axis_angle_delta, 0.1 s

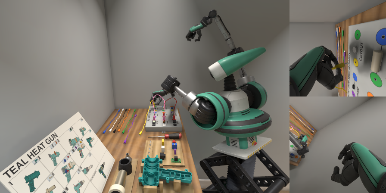R 479 -130 562, 32 -18 -93, 74 67 13, 12, tips 17 27 106, 17 66 108, 6 43 75, -10 40 66, -21 39 59. L 623 151 89, -26 70 -67, -92 -38 -4, 2, tips 18 -34 106, 18 -57 108, 7 -44 66, -10 -42 59, -22 -41 53. Base. Camera -456 918 536, 81 -52 -27, -55 -83 -5

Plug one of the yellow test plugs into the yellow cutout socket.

right position: 0.0 0.0 0.0; gripper: 1.3; thumb: 0.0 0.0 0.0; index: 0.0 0.0 0.0; middle: 0.0 0.0 0.0; ring: 0.0 0.0 0.0; little: 0.0 0.0 0.0
left position: -0.1 0.0 -0.2; rotation: 1.00 0.00 -0.05 0.8; gripper: 0.0; thumb: 0.0 -0.2 -0.1; index: 0.0 0.3 -0.2; middle: 0.0 0.0 0.0; ring: 0.0 0.0 0.0; little: 0.1 0.1 0.0
base: 0.0 0.0 0.0
